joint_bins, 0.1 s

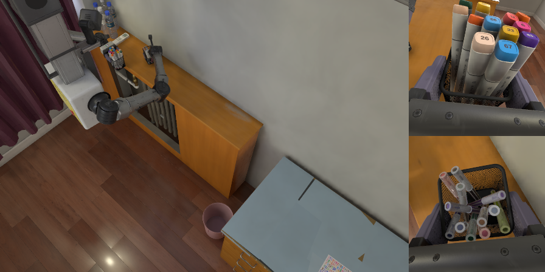R joints 65 -2 -73 66 -106 51 -20, 578 210 1009, 14 70 -70, 98 -20 0, 79. L joints 10 81 -37 111 -19 56 -108, 366 319 1030, 7 -98 -20, -100 -7 0, 79. Torso joints 406. Base. Camera -205 -1275 2597, 34 39 -85, 76 -65 1

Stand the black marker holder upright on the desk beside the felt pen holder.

128 128 128 128 128 128 128 198 128 128 128 128 128 128 128 198 128 128 126 126
